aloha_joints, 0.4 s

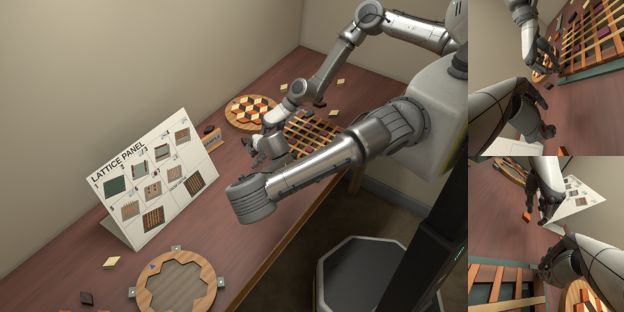R joints 94 14 -124 88 10 -12 94, 552 193 865, 9 2 -100, 26 96 4, 0, tips 17 44 134, 26 60 136, 6 58 135, -11 45 62. L joints 21 82 -65 133 1 -46 53, 486 335 887, 24 25 -94, -82 58 -5, 21, tips 14 -25 134, 17 -77 136, 7 -47 80, -11 -43 71. Torso joints 774. Base. Camera -310 999 1966, 57 -41 -71, -60 -80 -2
[0.368, 1.423, -1.141, 2.325, 0.013, -0.802, 0.925, 0.20, 0.014, -0.025, 0.134, 0.017, -0.077, 0.136, 0.007, -0.047, 0.080, -0.011, -0.043, 0.071, 1.644, 0.239, -2.161, 1.536, 0.171, -0.210, 1.647, 0.00, 0.017, 0.044, 0.134, 0.026, 0.060, 0.136, 0.006, 0.058, 0.135, -0.011, 0.045, 0.062, 0.774, 0.000, 0.000, 0.000]

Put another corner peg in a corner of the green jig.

[0.368, 1.423, -1.141, 2.325, 0.013, -0.803, 0.925, 0.20, 0.014, -0.025, 0.134, 0.017, -0.077, 0.136, 0.007, -0.047, 0.080, -0.011, -0.043, 0.071, 1.631, 0.230, -2.162, 1.517, 0.172, -0.204, 1.641, 0.00, 0.018, 0.050, 0.132, 0.025, 0.056, 0.134, 0.006, 0.056, 0.134, -0.011, 0.045, 0.063, 0.774, 0.000, 0.000, 0.000]
